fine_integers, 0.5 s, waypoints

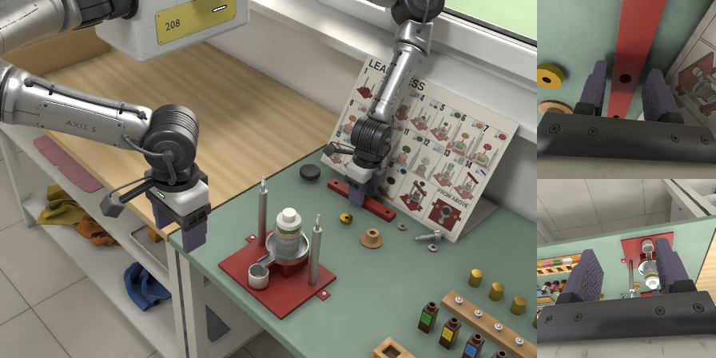R 471 -341 327, 0 0 -100, -100 0 0, 60. L 397 238 26, 0 0 -100, -7 100 0, 41. Base. Camera 1067 -728 994, -56 54 -63, 68 73 2
47101,-34102,32651,22216,-22179,12,6042,39734,23788,2628,-1043,31389,32,4140,0,0,0

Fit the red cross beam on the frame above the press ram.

47100,-34115,32661,22217,-22180,12,6042,39740,23641,1595,-1029,31375,23,140,-16,-1,0
